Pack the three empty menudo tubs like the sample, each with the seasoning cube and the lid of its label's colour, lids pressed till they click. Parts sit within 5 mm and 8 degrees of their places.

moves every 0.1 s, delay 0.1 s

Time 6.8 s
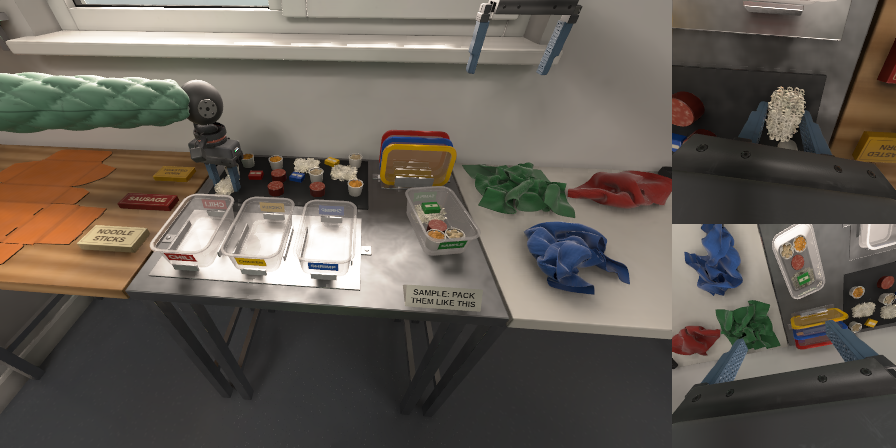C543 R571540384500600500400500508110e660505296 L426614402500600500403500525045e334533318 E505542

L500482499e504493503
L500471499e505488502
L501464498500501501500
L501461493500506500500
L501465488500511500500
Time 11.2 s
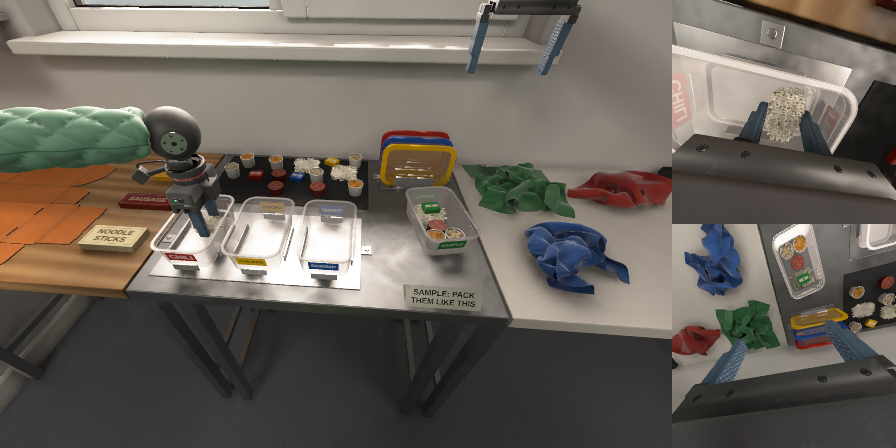C543 R571539384500600500400500508110e660506296 L427613364500600500508500600045e320539300 E505542

hold
L500498499501500500500
L500496500506500500500
L501494501511500499500e496499493
L501492501514500499500
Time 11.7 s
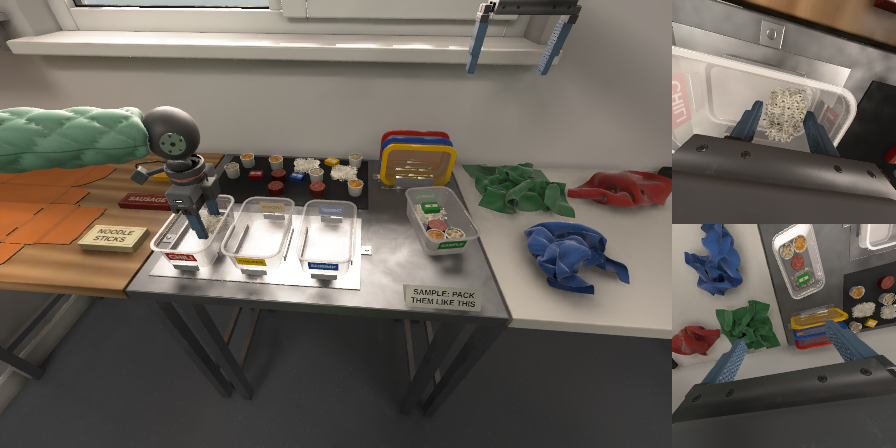C543 R571540384500600500400500508110e660506296 L427613364500600503508497600058e319540299 E505542

L501490502516500499500
L501491502517500498500
L501492502516500498500
L500492502514500499500
L501493502512500499500
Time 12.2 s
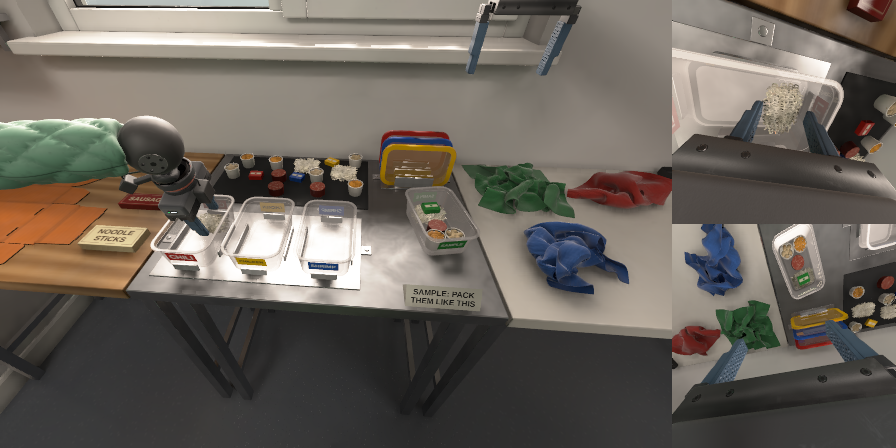C542 R571540384500600500400500508110e660506297 L427609366503595530508469595058e314542291 E505542

L501495500
L501497499502500500500
hold
hold
L500488494
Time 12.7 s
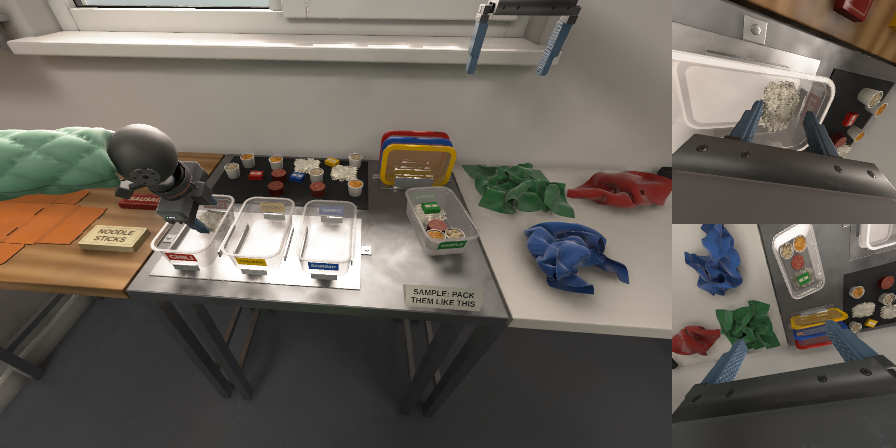C542 R571540384500600500400500508110e660506297 L427607366503591540507459591058e313544288 E505542

L500476489
L500463483e499491493
L500457484500499500500e498489493
L500466502498493498500e504487506
L501481524496487495497e510486520
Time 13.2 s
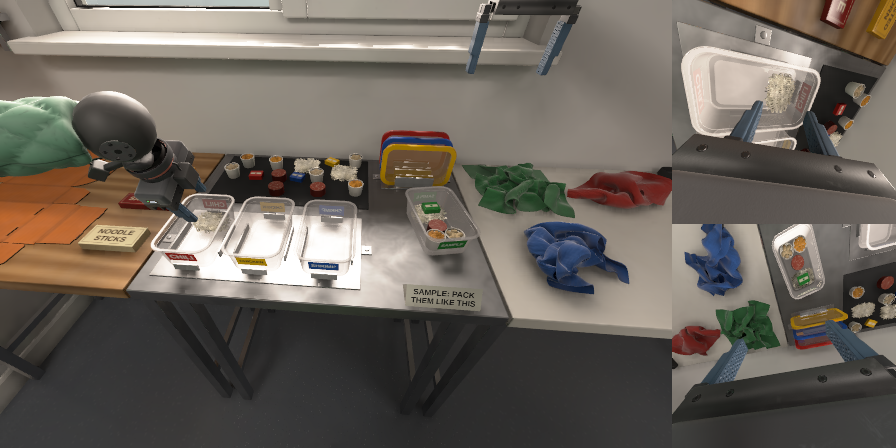C542 R571539384500600500400500508110e660506297 L427592361503591541506459591058e312541284 E505542

R501500500 L503495539495484493500e516487530
L504500544495483493500e516488532
L503502544495483493500e517490532
L503501542496483493500e518492531
L503501542496483493500e519493531
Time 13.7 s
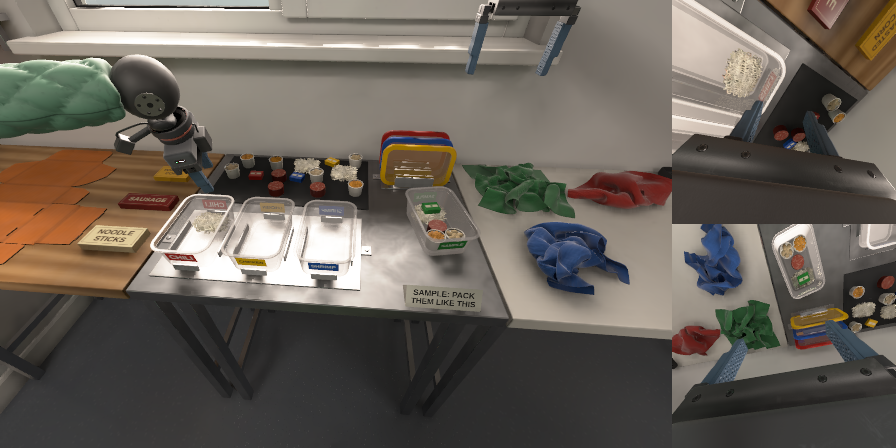C543 R571540384500600500400500508110e660506296 L427591382504595532474470592055e318535295 E505542

L503501543496483493497
L503501544496483494500
L504502544496483494500
L504502544495483493500e523496532
L503501543495483493500e523496530
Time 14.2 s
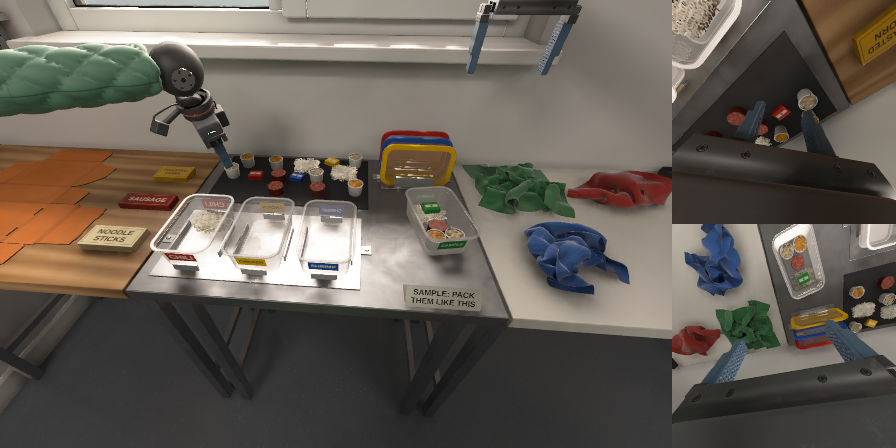C543 R571540384500600500400500508110e660506296 L429593405506597525443483581052e327532310 E505542

L503501542496483493500e524498530
L504503542496483493500e525502531
L504508541496485494500e525504530
L505516537497487495500e525508530
L505520524499492497500e518510522
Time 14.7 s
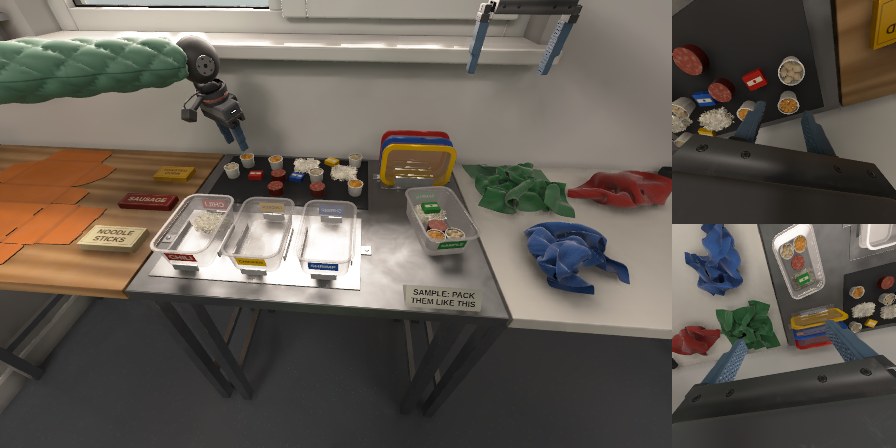C543 R571539384500600500400500508110e660505296 L431596428512598519421498561052e338531323 E505542

L504519511
L501511502500499500500
hold
hold
hold
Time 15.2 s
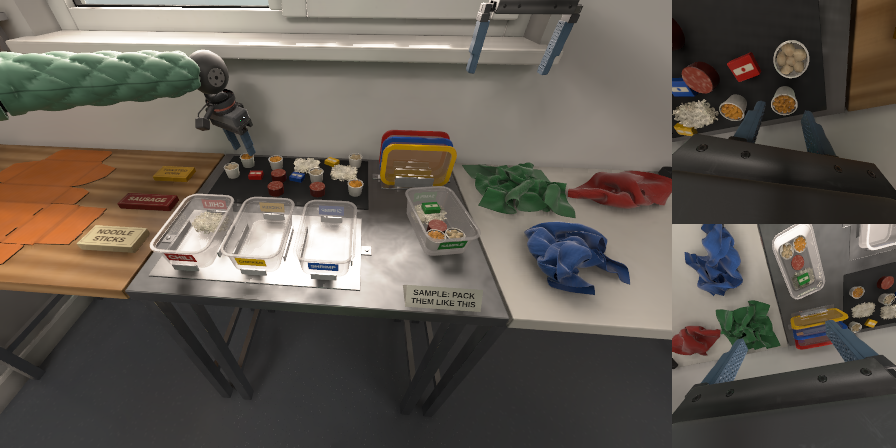C543 R571539384500600500400500508110e660505296 L432603433513598518418500557052e342534328 E505542

L500506499501501500497
L500512498
L501515499
L502512500
L501507500
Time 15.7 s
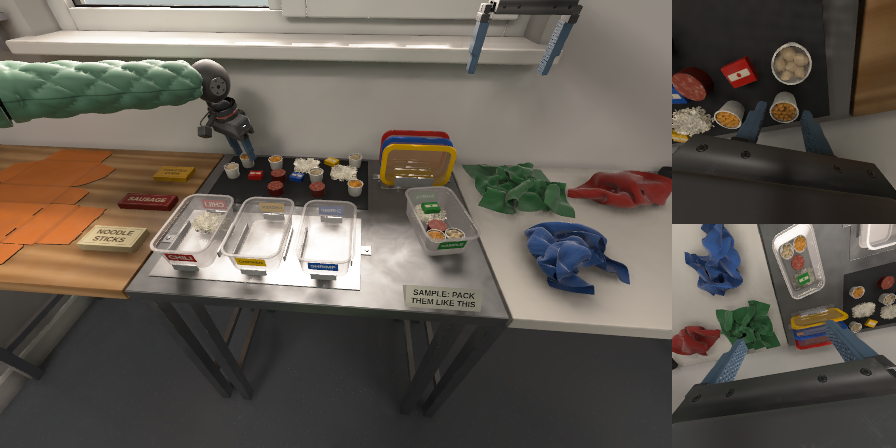C543 R571540384500600500400500508110e660505296 L432608433513597519418500557049e341536328 E505542

hold
hold
L501497499500500500497
L501498499
hold
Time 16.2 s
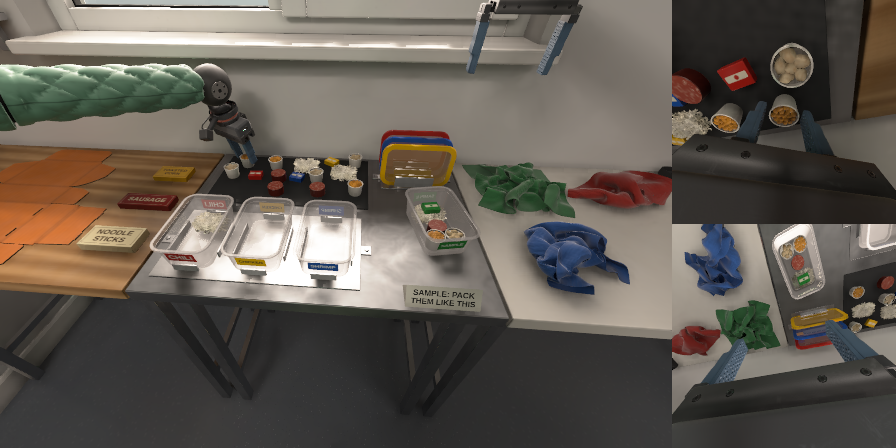C543 R571539384500600500400500508110e660505296 L432610433513597519418500557047e342537329 E505542

L500499499500500500497
L500498499
L500498499500500500497
hold
L500498499500500500497
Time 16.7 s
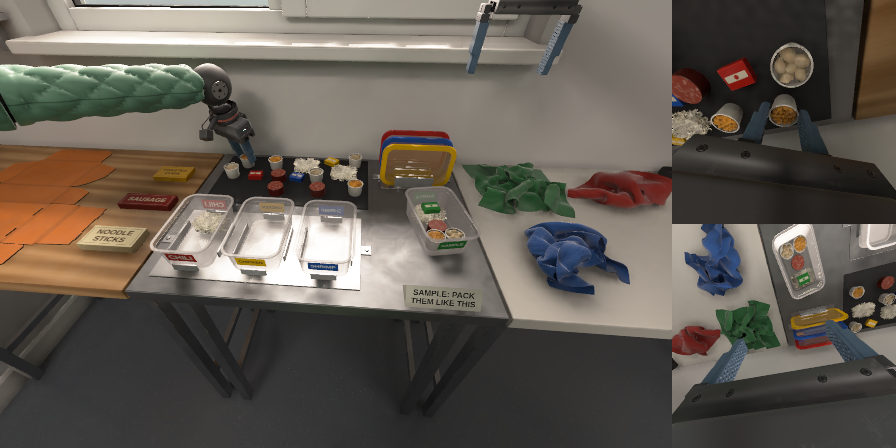C543 R571540384500600500400500508110e660505296 L432610433513597519418500557040e342537329 E505542

hold
hold
L501498499500500500497
hold
hold
hold
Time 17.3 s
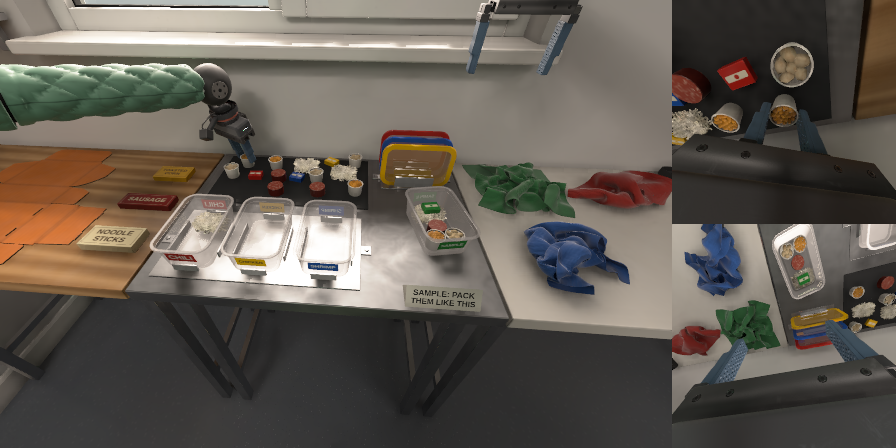C543 R571540384500600500400500508110e660505296 L432610433513597518418500558037e342537329 E505542

L499491497e504496503
L498483496
L497471494
L496465490
L494460481500504500500
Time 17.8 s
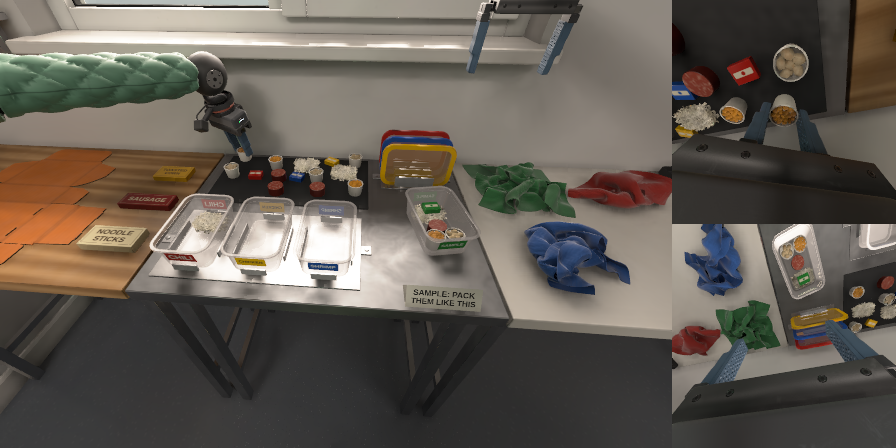C543 R571539384500600500400500508110e660505296 L431602432513597518418500557037e341534327 E505542

L493463470500508500500e488490484
L493476459500513500500
L494489450500517500500
L494498446500519500500
L494500447500519500500e480508474
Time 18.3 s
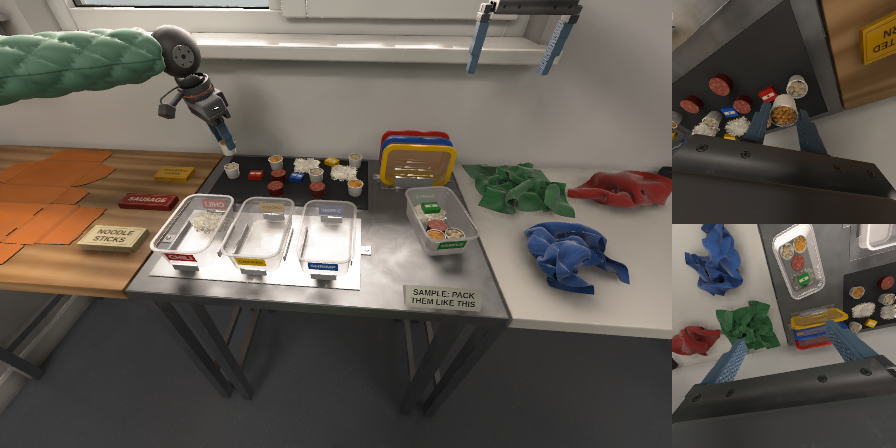C543 R571539384500600500400500508110e660506296 L428589412517597516432499573037e331532315 E505542

L494500447499519500500
L495499446499520500500
L495499445499520500500
L495499446499519500500e484511474
L494499446500519500500e485509472
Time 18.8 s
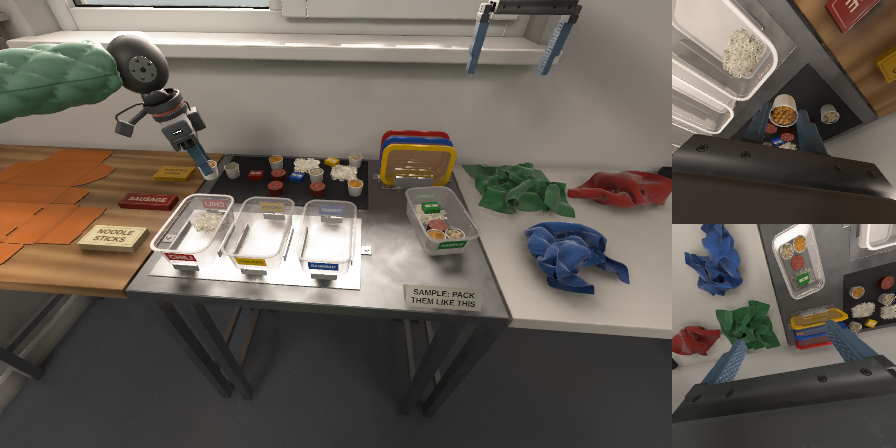C543 R571539384500600500400500508110e660506296 L425590385521597509461500592037e319538298 E505542

L494499447500520500500e486509472
L494500445499520500500
L494500447499519501500
L495504449499518501500
L496508455500516500500
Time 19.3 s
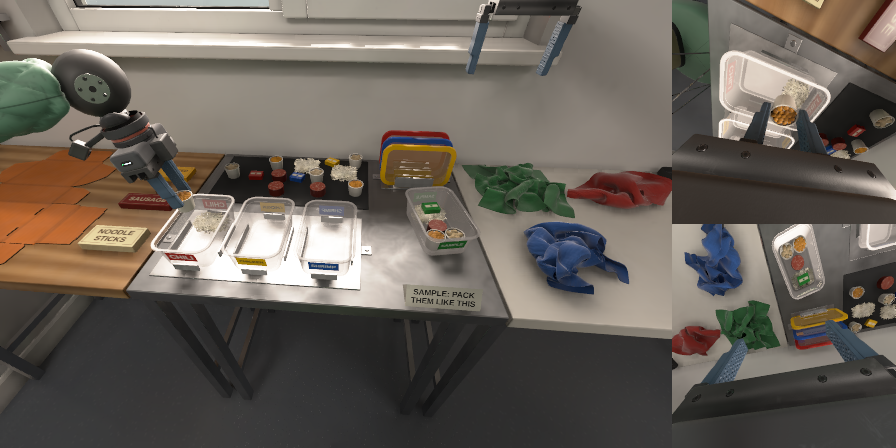C542 R571540384500600500400500508110e660506297 L421590357522597502495499600037e310545280 E505542

L497515471500511500500
L499518487499505500500
L501513496
hold
hold
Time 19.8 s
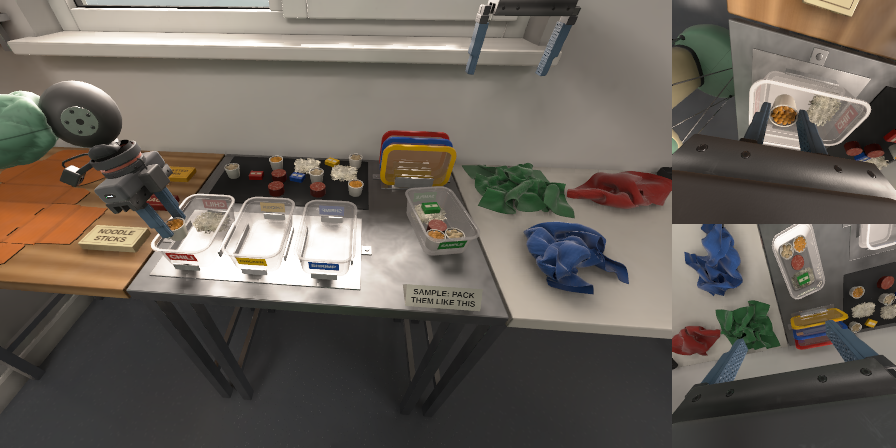C542 R571540385500600500400500508110e660506297 L420598347522597498509500600037e307550272 E505542

hold
hold
hold
L500508499
L500517499
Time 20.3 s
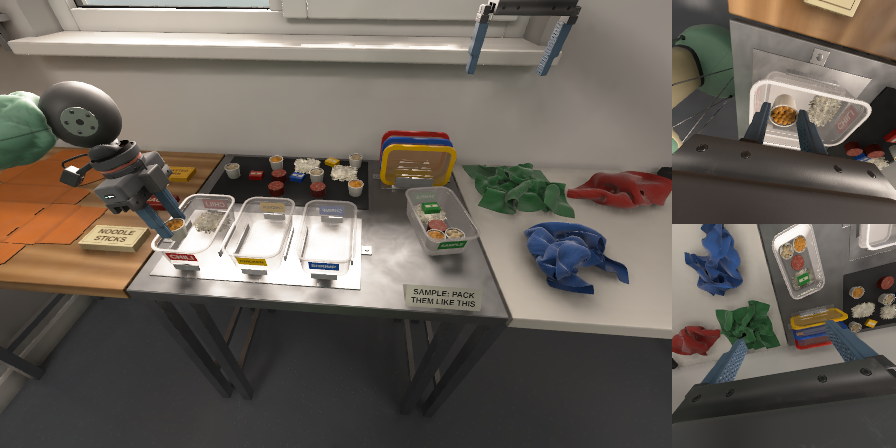C542 R571540384500600500400500508110e660506297 L420598347522597498508500600037e307550272 E505542

L501521499
L501519500
L501515499e502498505
L501510499
L501503499
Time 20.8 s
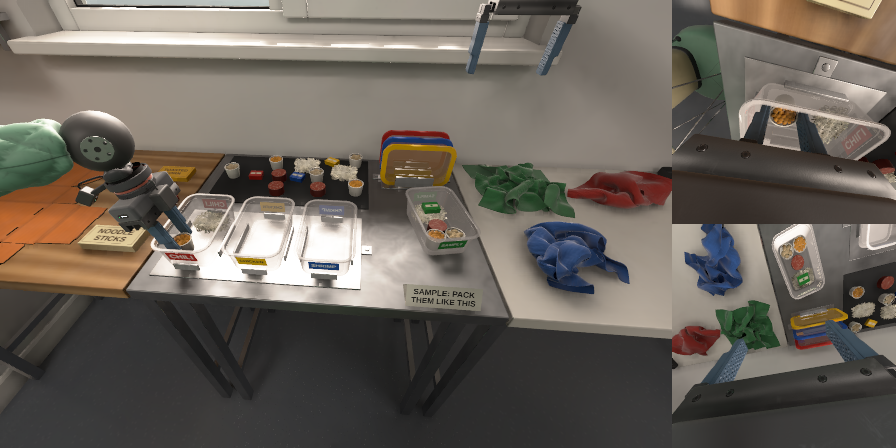C542 R571539384500600500400500508110e660505297 L420608347523597498508500600037e307551272 E505542

L500500499500500500507
hold
L501499499
hold
L501498499500500501500
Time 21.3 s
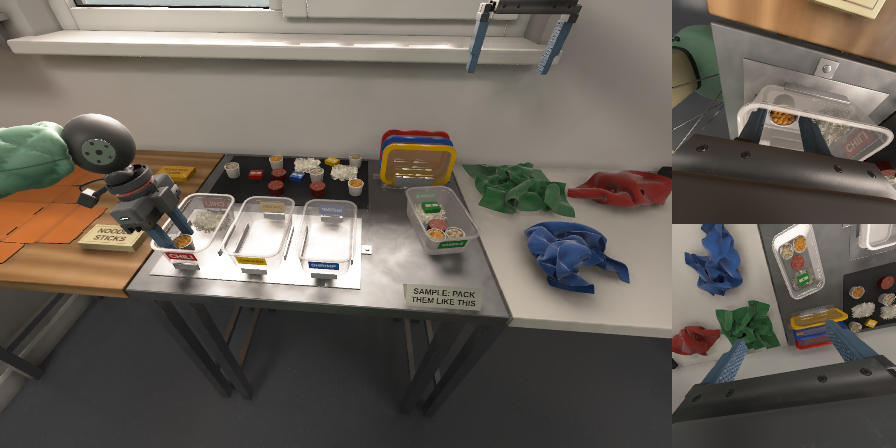C542 R571539384500600500400500508110e660506297 L420609347523597498509500600044e307551272 E505542

L500497498496501503500
L500496497491501505500
L501496497488501507500
L501496497487502508500
L501495497486502508500
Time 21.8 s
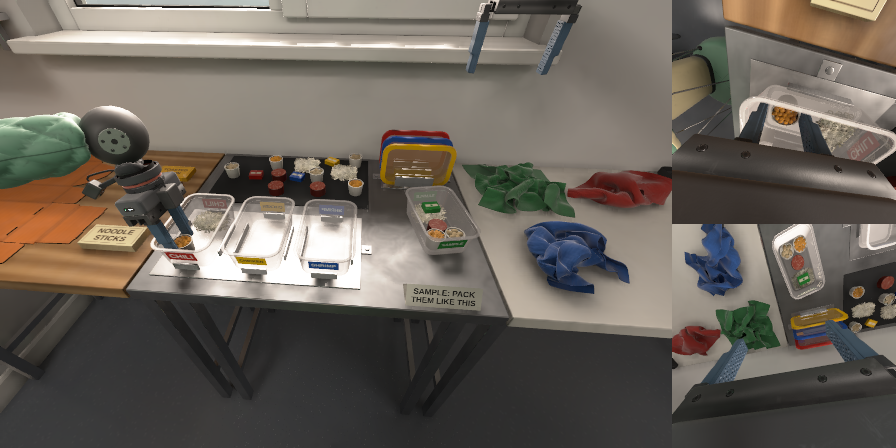C542 R571539384500600500400500508110e660506297 L420608347515598485509514599044e309548279 E505542

L500495497486502508500
L500495496485502508500
L501495496486501508500
L501496496488501507500
L501497497490501506500
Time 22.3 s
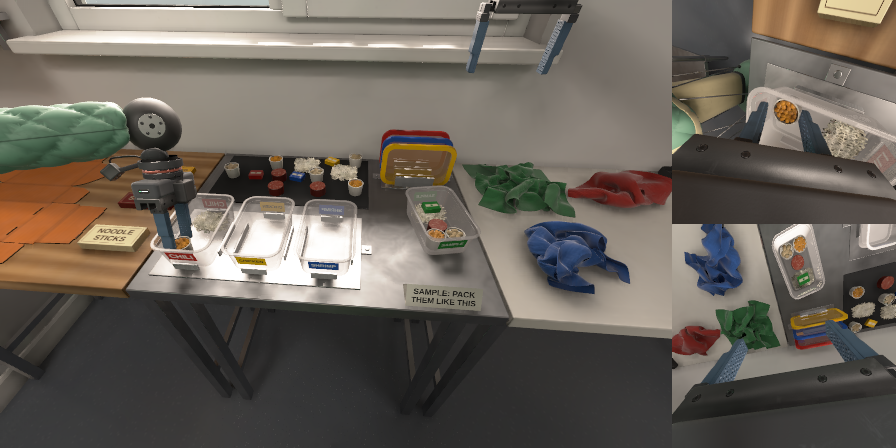C542 R571539384500600500400500508110e660505296 L419606345500592460508540591044e316543294 E505542

L500498498494501504500
hold
hold
hold
hold
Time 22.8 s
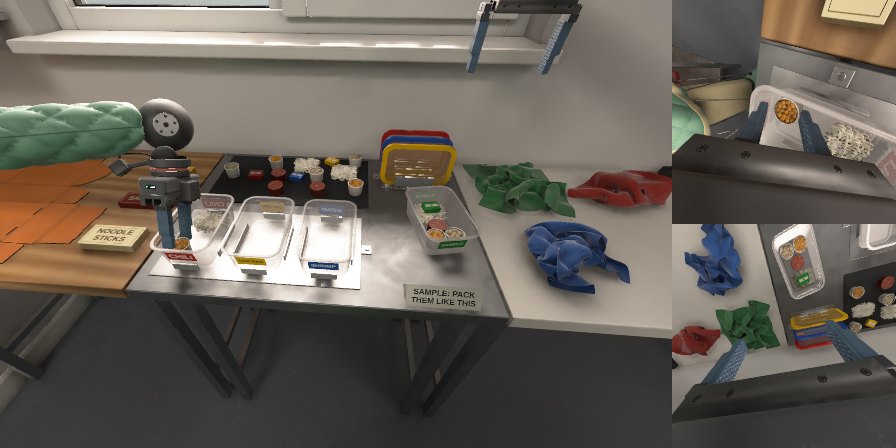C543 R571539384500600500400500508110e660505296 L419606344496588453508547588044e319542299 E505542

L501488504
L502477510e506489509
L503466517e508485512
L503461524501500500500e512483516
L504470535505500500500e514485519
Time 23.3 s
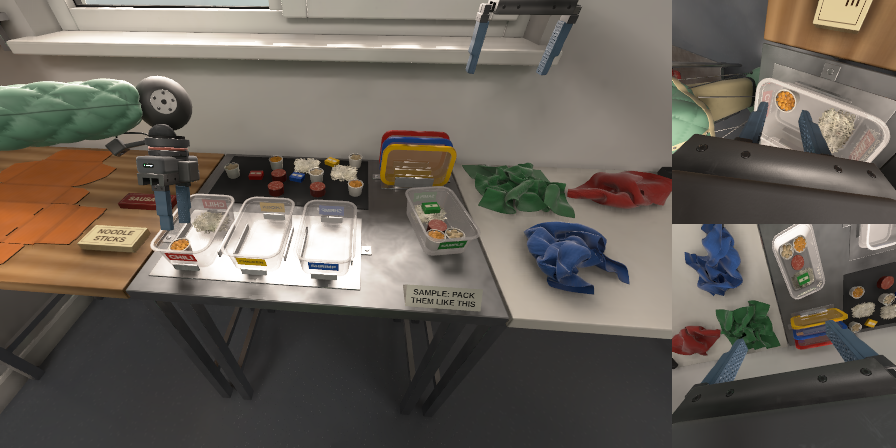C542 R571540384500600500400500508110e660506296 L420596350496588453508547588044e320539300 E505542

L504483547509500499507e517488523
L505496553510500499500e517493525
L504501555511500499500e518496526
L504504555512500499500e518497525
L505504555513500499500e518497524
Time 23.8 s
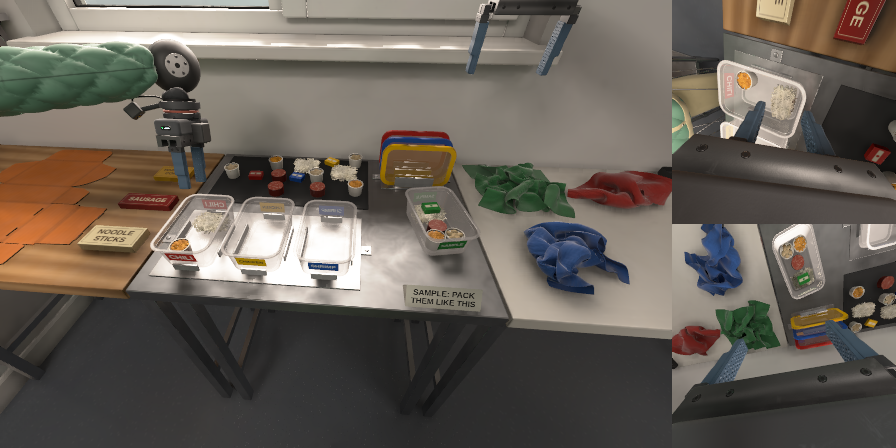C543 R571540384500600500400500508110e660506296 L422591376498595468508532594051e327533310 E505542

L505503555513500499500e519497524
L505503556513500499500
L505503555513500499500
L504505555513500499500e520502524
L504512548512500500500e518502521
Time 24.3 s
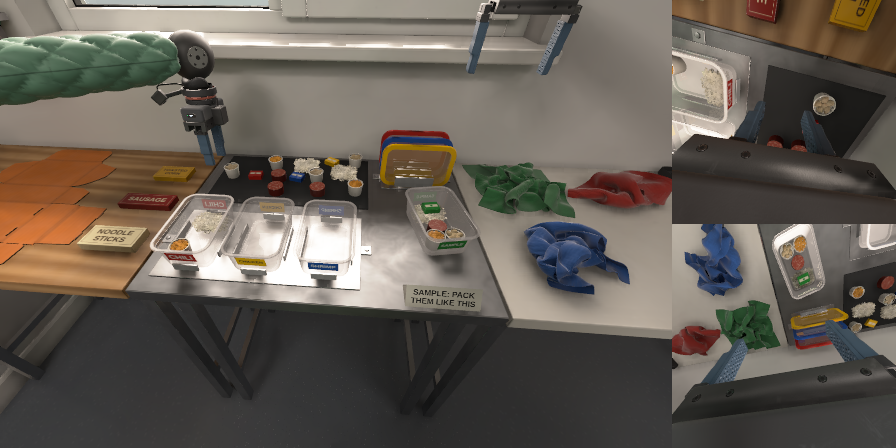C543 R571540384500600500400500508110e660505296 L424593406500599489509511599051e335532320 E505542

L503519539510500500500
L502523522
L501521508503500500500
L500514500
hold
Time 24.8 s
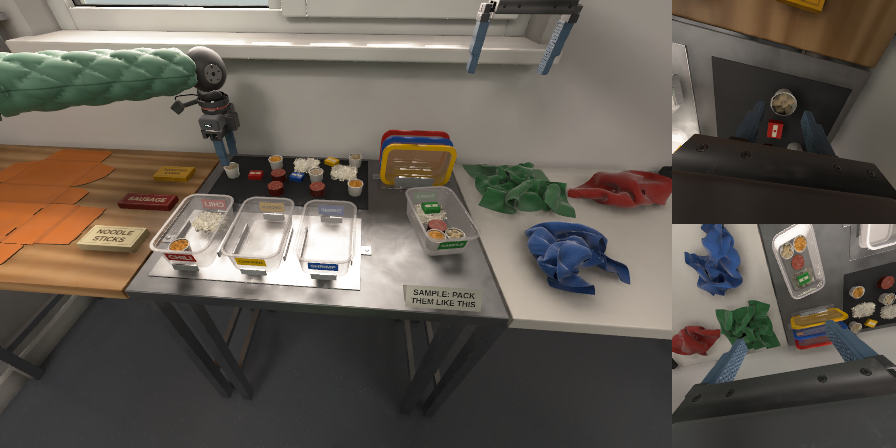C543 R571540384500600500400500508110e660505296 L425603419500600500509500600051e340535326 E505542

hold
hold
L499505499500500500497
L498510498
L498513498
